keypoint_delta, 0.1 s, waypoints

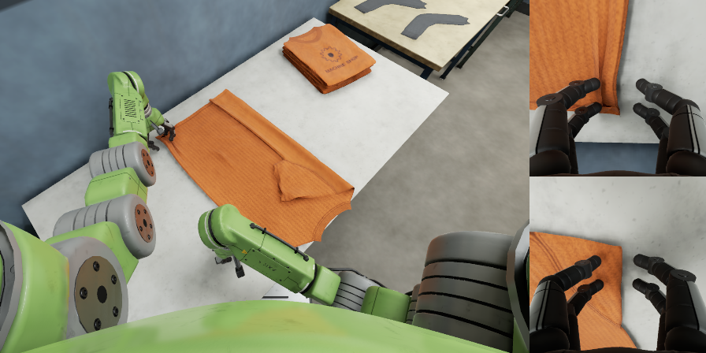R -83 738 133, 1 100 0, -93 1 -37, 40, tips 18 -28 146, 18 28 147, -18 28 146, -18 -28 147. L -381 743 525, 0 100 0, -71 0 -70, 44, tips 19 30 146, 18 -30 146, -18 -30 146, -18 30 146. Base. Head 0 63. Camera 772, 0 89 45, 100 0 0

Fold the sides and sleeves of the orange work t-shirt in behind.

R499510500494500498502500502t500500500i500500500r500500500 L498510501497500499503500505t500500500i500500500m500500500r500500500 B500500500
